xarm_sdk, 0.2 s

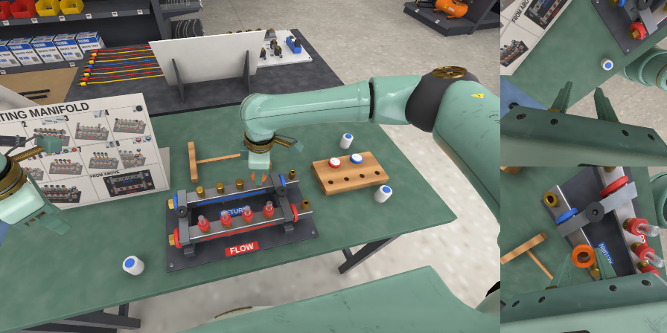R 453 -121 126, 0 -1 -100, -96 27 0, 41. L 372 304 221, 0 0 -100, -82 -58 0, 41. Base. Camera 106 -17 630, 59 -14 -79, -23 -97 0
right.set_servo_cartesian([452.8, -121.3, 125.6, -179.8, -0.5, -105.7])
right.set_gripper_position(314)
left.set_servo_cartesian([371.7, 304.5, 221.3, -180.0, 0.1, -54.6])
left.set_gripper_position(320)
base.move(0.0, 0.0, 0.0)

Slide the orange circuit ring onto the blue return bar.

right.set_servo_cartesian([453.0, -122.2, 111.2, -179.7, -0.4, -105.3])
right.set_gripper_position(238)
left.set_servo_cartesian([371.8, 304.3, 221.3, -180.0, 0.1, -54.6])
base.move(0.0, -0.1, 0.0)
